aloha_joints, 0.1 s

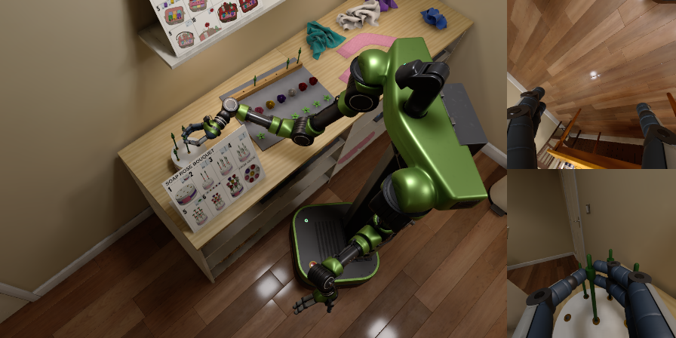R joints 21 21 82 81 -78 20, 755 -279 1021, 96 25 -13, 26 -97 1, 7, tips 0 -14 145, 12 11 146, -12 9 146. L joints 33 -23 126 -28 -108 -34, 282 427 804, 33 34 -88, -94 6 -33, 126, tips 0 75 145, 12 -74 147, -12 -74 147. Torso joints 605. Base. Camera 546 596 2367, -4 -46 -88, -100 8 1
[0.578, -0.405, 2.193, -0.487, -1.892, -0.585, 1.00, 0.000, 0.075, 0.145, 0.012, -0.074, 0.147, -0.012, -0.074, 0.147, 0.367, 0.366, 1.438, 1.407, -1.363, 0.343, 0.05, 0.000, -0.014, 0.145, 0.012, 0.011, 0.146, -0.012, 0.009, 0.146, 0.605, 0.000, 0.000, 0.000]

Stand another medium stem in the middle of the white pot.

[0.578, -0.405, 2.193, -0.487, -1.891, -0.585, 1.00, 0.000, 0.075, 0.145, 0.012, -0.074, 0.147, -0.012, -0.074, 0.147, 0.366, 0.366, 1.433, 1.408, -1.361, 0.338, 0.00, 0.000, -0.001, 0.139, 0.012, -0.001, 0.141, -0.012, -0.004, 0.140, 0.605, 0.000, 0.000, 0.000]
